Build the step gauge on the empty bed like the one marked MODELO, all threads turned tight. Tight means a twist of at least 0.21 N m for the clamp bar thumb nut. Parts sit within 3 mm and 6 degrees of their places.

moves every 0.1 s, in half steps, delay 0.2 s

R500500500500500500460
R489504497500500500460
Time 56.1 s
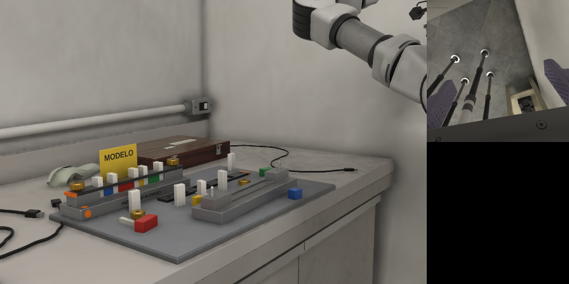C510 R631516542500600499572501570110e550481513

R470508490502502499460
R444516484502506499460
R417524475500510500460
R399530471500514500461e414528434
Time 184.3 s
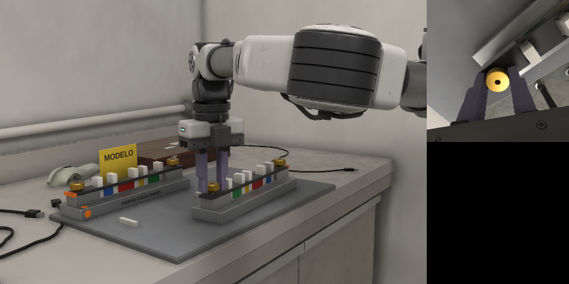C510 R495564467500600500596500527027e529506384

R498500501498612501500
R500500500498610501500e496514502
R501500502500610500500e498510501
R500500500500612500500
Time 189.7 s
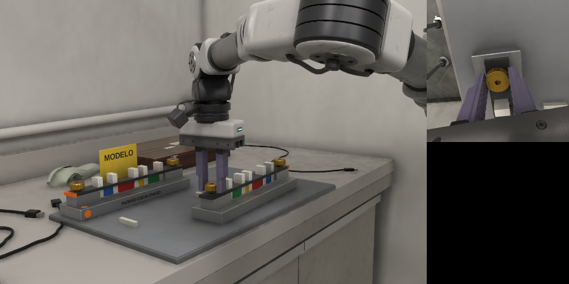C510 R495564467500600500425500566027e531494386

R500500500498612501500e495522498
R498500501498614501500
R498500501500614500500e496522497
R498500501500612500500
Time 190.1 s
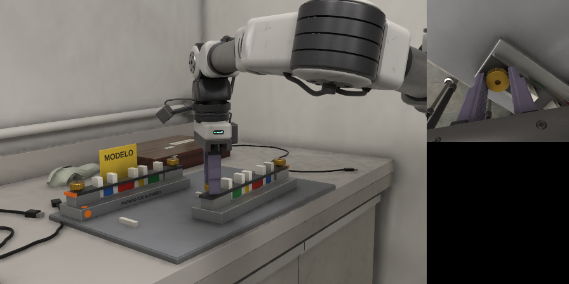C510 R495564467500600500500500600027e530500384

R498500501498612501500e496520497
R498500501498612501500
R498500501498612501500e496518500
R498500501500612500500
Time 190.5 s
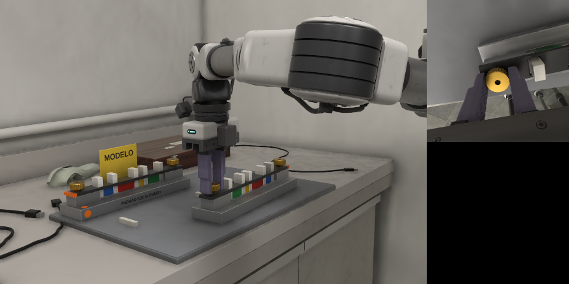C510 R495564467500600500575500566027e529505384

R498500501500612500500e497516499
R500500500498614501500
R500500500499614503500e498514501
R500500500500612500500
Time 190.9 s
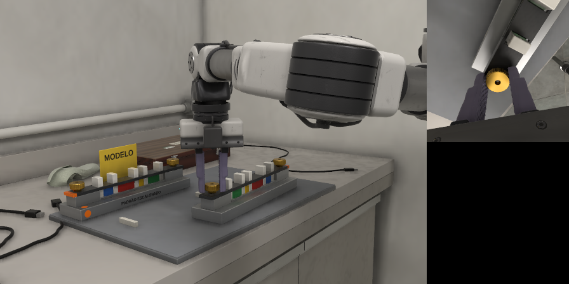C510 R495564467501600500599499487027e528509384

R500500500500612500500e498514501
R500500500500612500500
R500500500500612500500e498514501
R500500500498612501500
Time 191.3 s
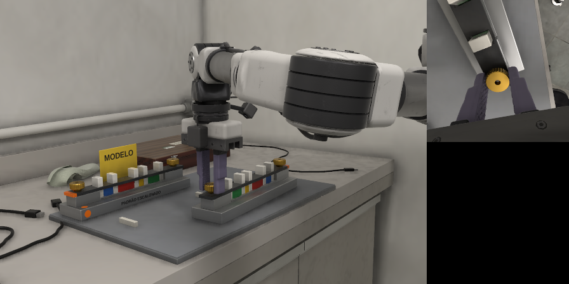C510 R495564467500600500556500417027e528512384

R500500500498614501500e498508501
R500500500500614500500
R500500500500612500500e501510497
R500500500498612501500
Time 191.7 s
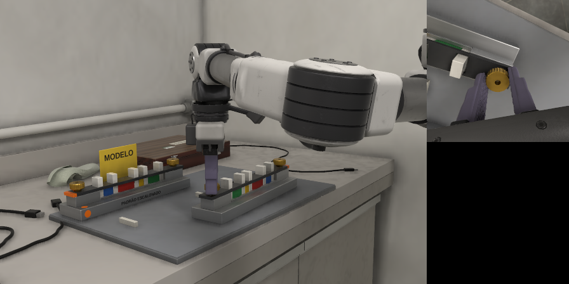C510 R495564468500600500475500403027e528515384

R499500498498604501500e497508504
R499500498500566500500
R499500498500524500500
hold
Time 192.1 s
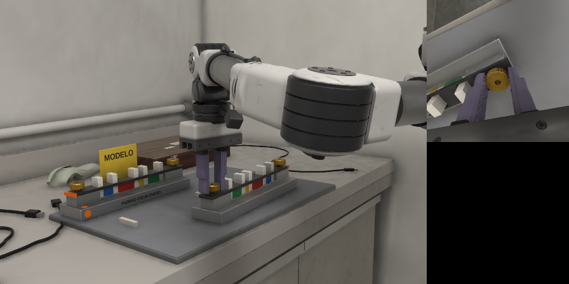C510 R495564468500600500418500442027e528517384

hold
R499500498500490500512
R499500498500474500500
R499500498500436500500e502486499
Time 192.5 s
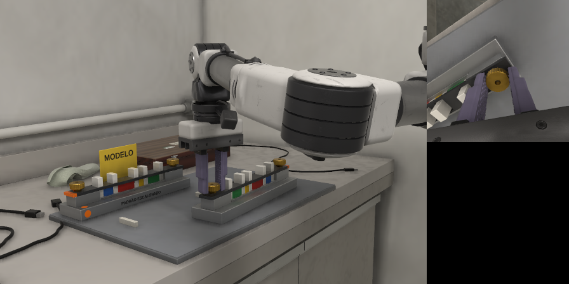C510 R495564468500600501419500442027e528517384

R499500498500400500500
R499500498500382500500
R500498500502380499500e502486499
R501500502502382499500
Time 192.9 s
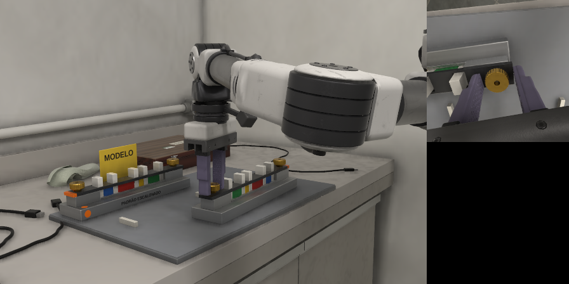C510 R495564467500600500470500404039e528515384

R500500500500382500500e503484496
R500500500500382500500
R500500500502382499500e504482498
R501500502502382499500
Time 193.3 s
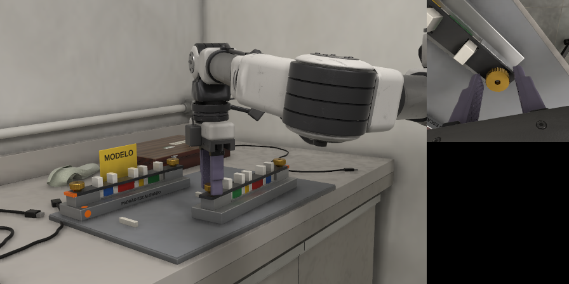C510 R495564467500600500556500417039e528512384

R500500500500382500500e501482502
R500500500500382500500
R500500500502382499500e503482501
R500500500502382499500
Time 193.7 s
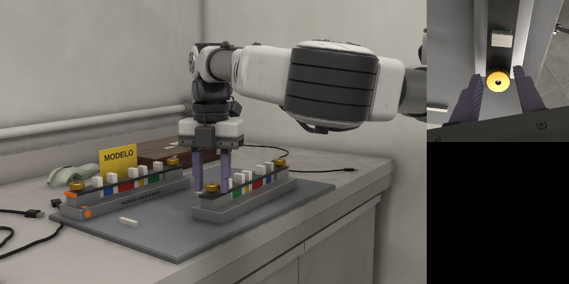C510 R495564467500600500600500491039e528509384

R500500500500382500500e503478501
R500500500500382500500
R500500500502382499500e504478500
R500500500502382499500
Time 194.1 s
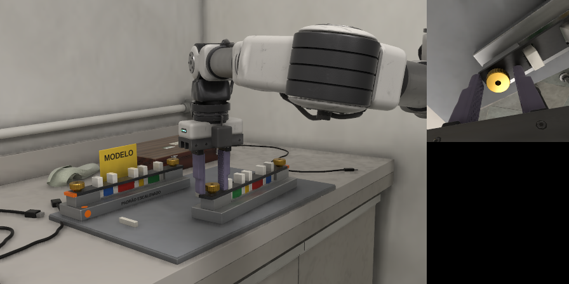C510 R495564467500600500570500572039e529504384

R500500500500382500500e504476503
R500500500500382500500
R501500502503382501500e506474504
R500500500503382501500
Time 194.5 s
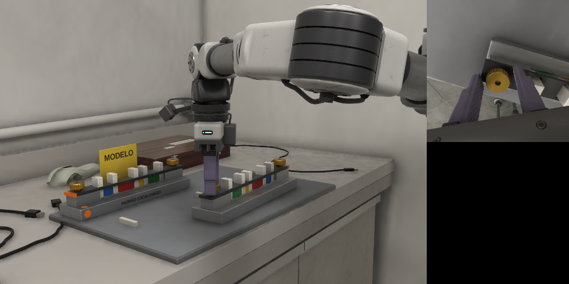C510 R495564467500600500488500599039e530500385

R502500499502382499500e505470506
R500500500502382499500
R500500500500390500461
R501500502500422500500e502480508
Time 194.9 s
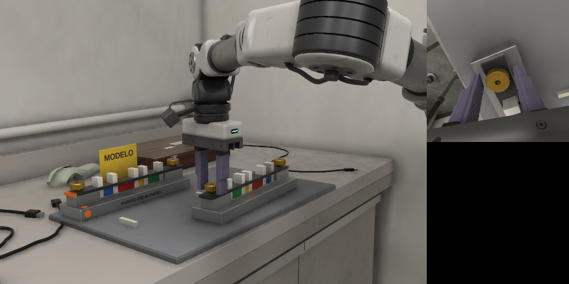C510 R495564467500600500415500553039e531493386

R500500500500458500500
R500500500502484499500
hold
R500500500500500500500
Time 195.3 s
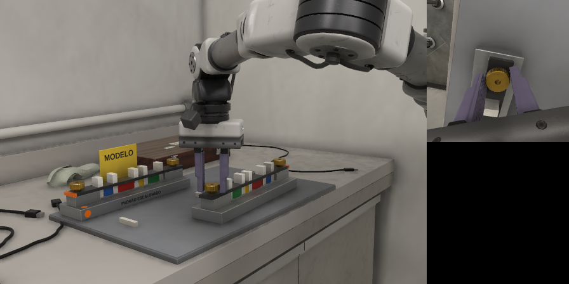C510 R495564467500600500401500517027e532491386

hold
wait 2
R500500500500548500500e497510499
R500500500500594500500
R500500500500610500500e495528494
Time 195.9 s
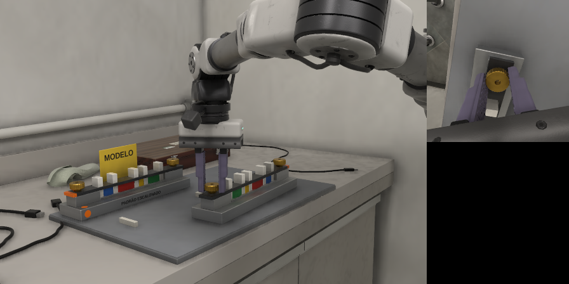C510 R495564467500600500405500530027e531492386

R500500500498612501500
R500500500498614501500e495524496
R500500500500612500500
R498500501500612500500e495526498
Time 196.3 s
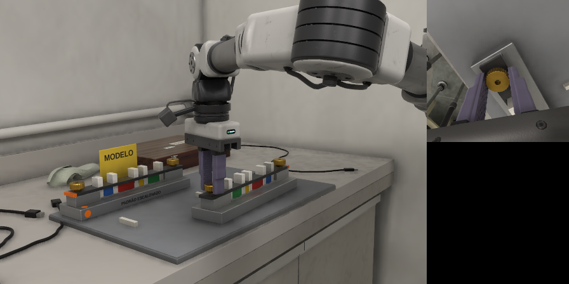C510 R495564467500600500459500591027e530498385

R498500501498612501500
R498498501498612501500e496518497
R498500501500614500500
R498500501500614500500e498518496
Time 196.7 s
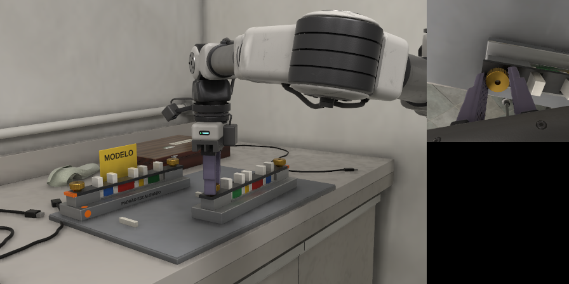C510 R495564467500600500541500591027e529503384

R500500500498612501500
R500500500498612501500e497516499
R500500500498612501500
R500500500498612501500e496514502
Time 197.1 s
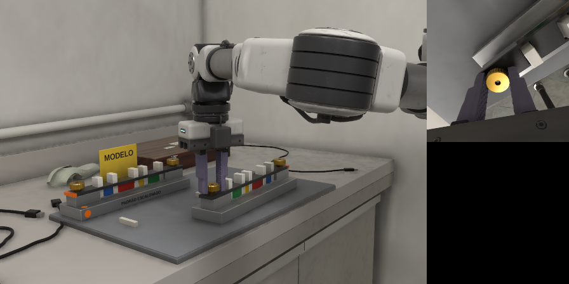C510 R495564467500600500596500529026e529507384

R500500500500614500500
R500500500500614500500e498512501
R500500500500612500500
R500500500498612501500e499512498
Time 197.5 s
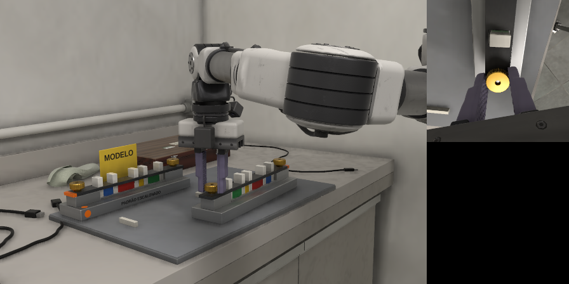C510 R495564467501600500585499447026e528511384

R500500500499612503500
R500498500500612500500e498514501
R500498500500614500500e501508497
R500498500500614500500
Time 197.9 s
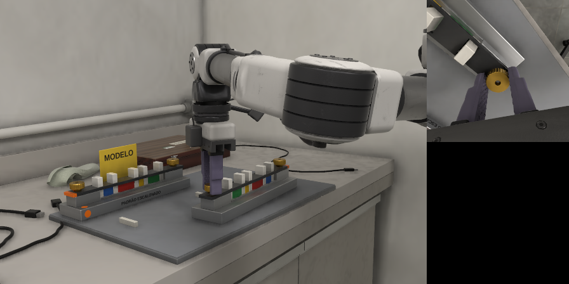C510 R495564468500600500517500401026e528514384

R500498500498612501500e498510501
R499498498498612501500
R499500498498606501500e501506497
R499500498498566501500
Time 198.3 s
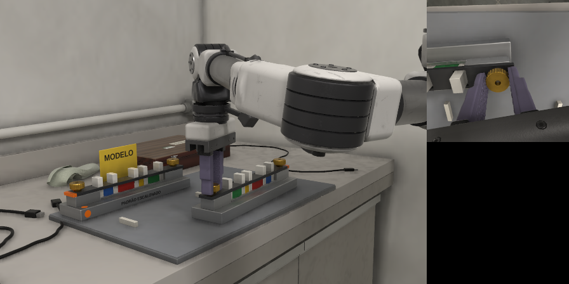C510 R495564468500600500437500422026e528517384

hold
hold
R500498500500500500500
hold
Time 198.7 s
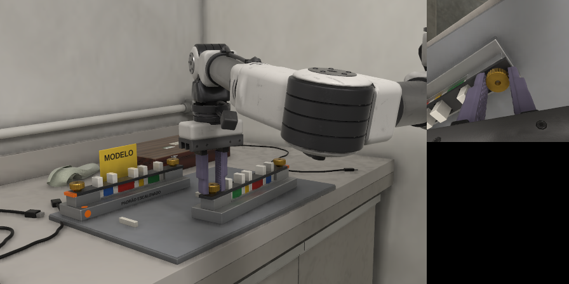C510 R495564468500600500417500444026e528517384

R499498498500498500512
R499498498500490500500
R499498498500476500500
R500498500500440500500
R500500500500404500500e499488503
R501502502500390500500
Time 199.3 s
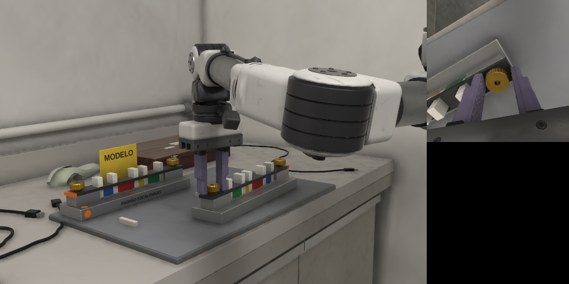C510 R495564467500600500426500433038e528517384

R500500500502388499500e501486502
R500500500502386499500
R500500500500386500500e503486496
R500500500500388500500
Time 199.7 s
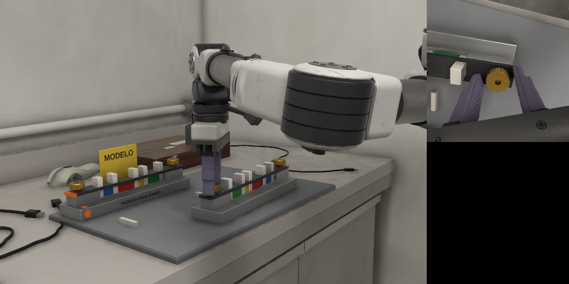C510 R495564467500600500499500400038e528514384

R500500500500388500500e502484499
R500500500502386499500
R500500500502386499500e504482498
R500500500500386500500
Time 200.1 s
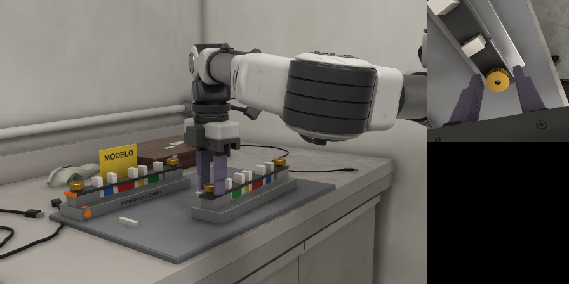C510 R495564467500600500575500434038e528511384

R500500500500388500500
R501500502502388499500e503482501
R500500500502386499500
R500500500500386500500
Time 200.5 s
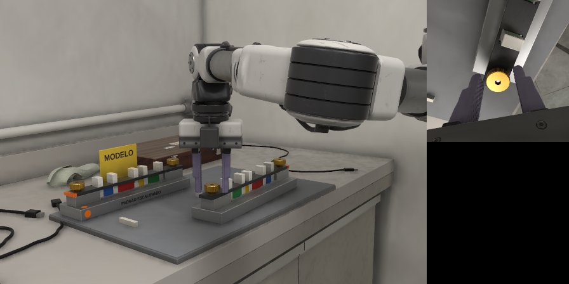C510 R495564468500600500599500513038e529508384

R500500500500388500500e503480501
R500500500500388500500
R500500500500386500500e504476500
R500500500502386499500
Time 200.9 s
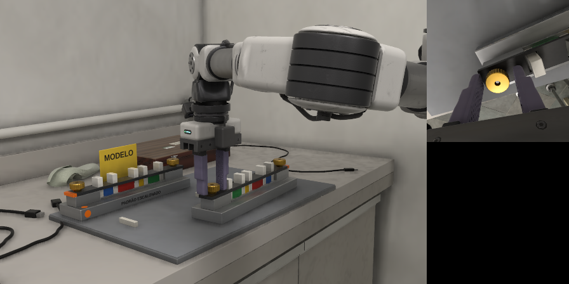C510 R495564467500600500556500583038e529504384

R500500500502386499500e505476502
R500500500502388499500
R500500500500388500500e503476505
R500500500500386500500
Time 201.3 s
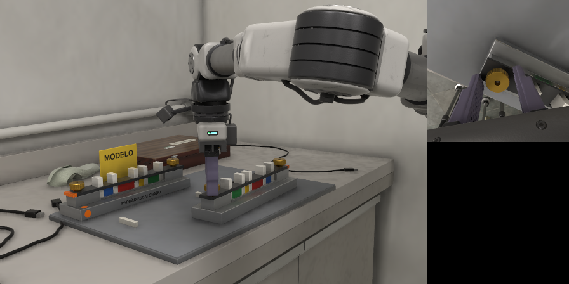C510 R495564467500600500473500596038e530499385

R500500500500392500462e506472504
R500500500503424501500
R500498500500460500500
R500500500500484500500
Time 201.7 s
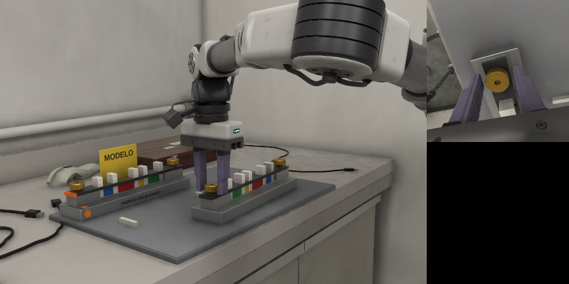C510 R495564467500600500412500548038e531494386

hold
R500500500
hold
hold
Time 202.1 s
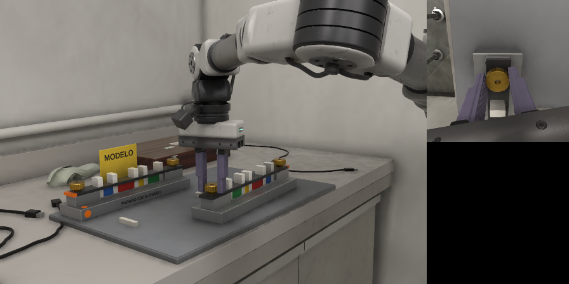C510 R495564467500600500407500538027e531493386

hold
R500500500500546500500e497508499
R500500500500590500500
R500500500500604500500e495524496
R500500500498606501500
R500500500498606501500e495522498
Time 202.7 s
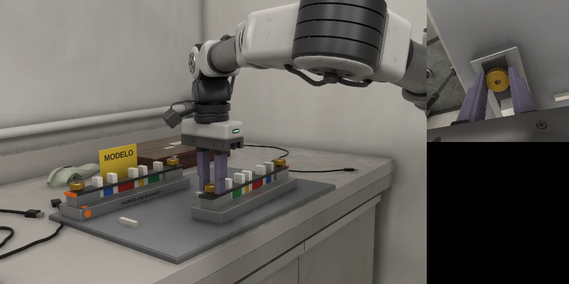C510 R495564467500600500439500579027e531497385

R500500500500606500500
R498500501500606500500e496520497
R498500501498606501500
R498500501498606501500
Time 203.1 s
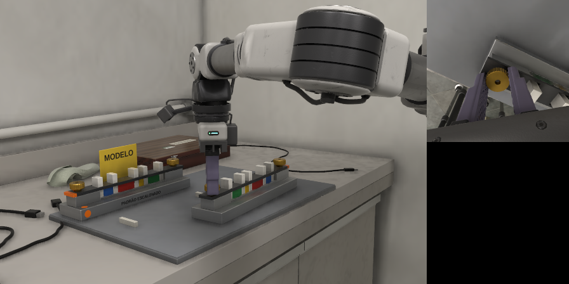C510 R495564467500600500514500599026e530502384

R498500501498606501500e498518496
R498500501498606501500
R498500501498606501500e496512502
R498500501498606501500
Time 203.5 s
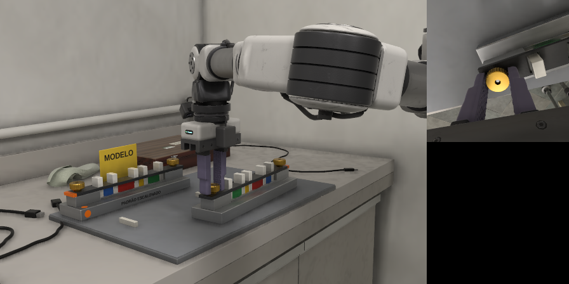C510 R495564467500600500581500559026e529506384

R498500501500606500500e496514502
R500500500500606500500
R500500500498602501500e499510498
R500500500498584501500
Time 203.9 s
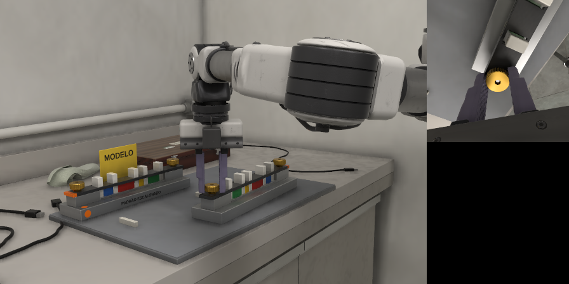C510 R495564467501600500599499483026e528510384

R500500500501564502500
R500500500500552500500
R500500500500550500500e500502500
R500500500500550500500
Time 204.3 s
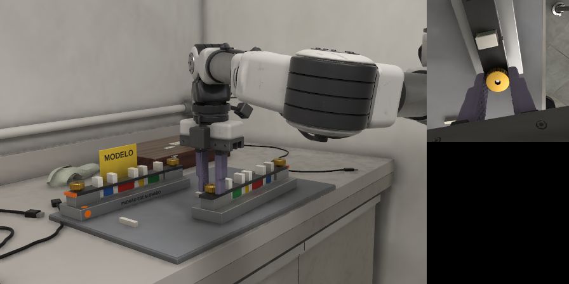C510 R495564467500600500576500435026e528512384

R500500500500550500500
R500500500500550500500
R500500500500550500500e500502500
R500500500500550500500
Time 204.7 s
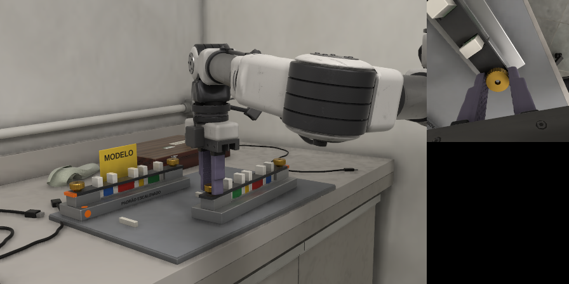C510 R495564467500600500547500412026e528514384

R500500500500550500500
R500500500498550501500
R500500500498548501500e498504501
R500500500500538500500
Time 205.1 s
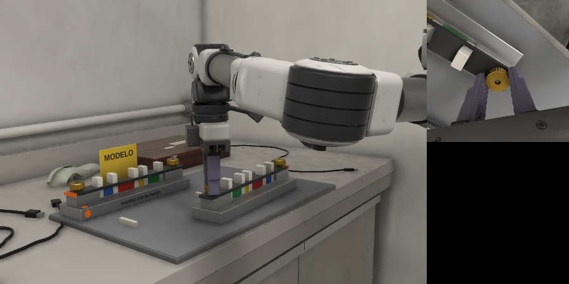C510 R495564467500600500511500401026e528515384

R500500500500486500500
hold
hold
hold
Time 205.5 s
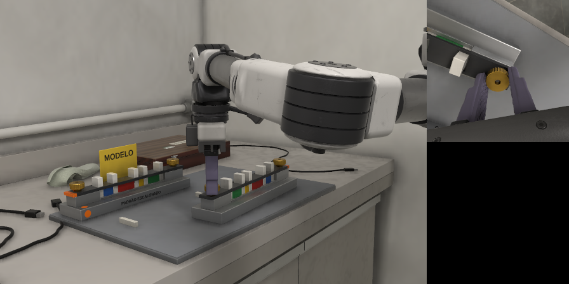C510 R495564468500600500507500400026e528515384

hold
R500500500500508500500
R500500500500518500500
R500500500500520500500
R500500500500516500500
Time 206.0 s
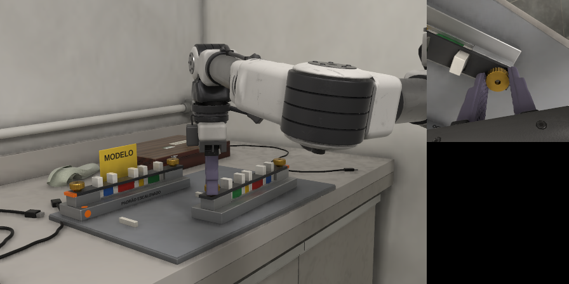C510 R495564468500600500502500400026e528515384

R500500500500510500500
R500500500500506500500
hold
hold
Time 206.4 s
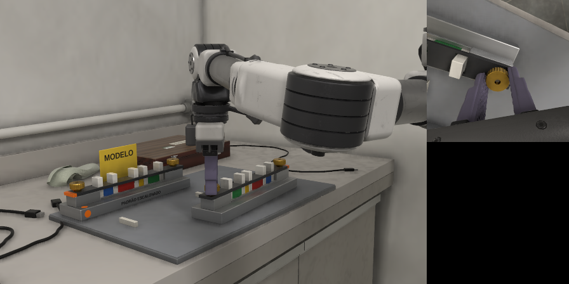C510 R495564468500600500495500400026e527516384

R500500500500502500515
hold
hold
hold
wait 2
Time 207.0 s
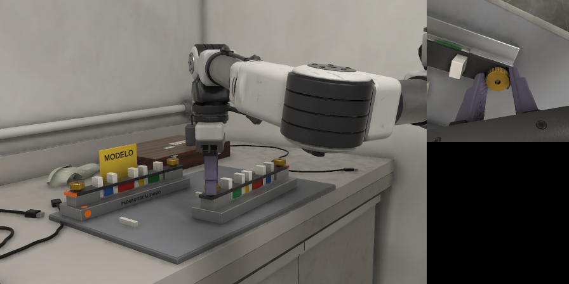C510 R495564468500600500494500400041e527516384

R500492500
R502476499
R506452499e504470498
R514430497e509450495
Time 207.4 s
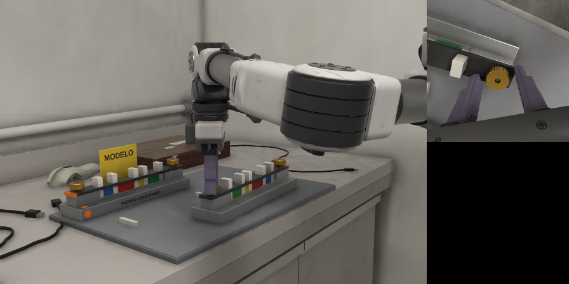C510 R495562467500600500494500400041e527515384

R534420492500500500540e518440491
R560420485500500500540e536422479
R576430481500500500540e551420472
R578442480499500498540e547444474
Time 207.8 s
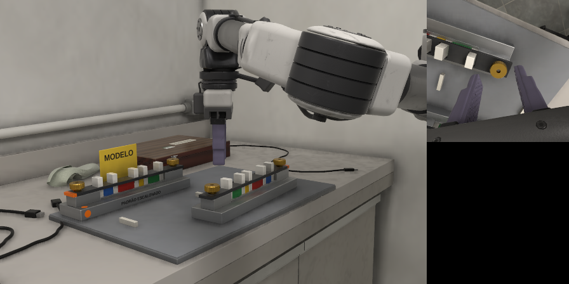C510 R502546466500600500494500400041e532501382

R562458484499500498540e533472481
R540470491499500498540
R522482495499500498540
R510492497500500500529
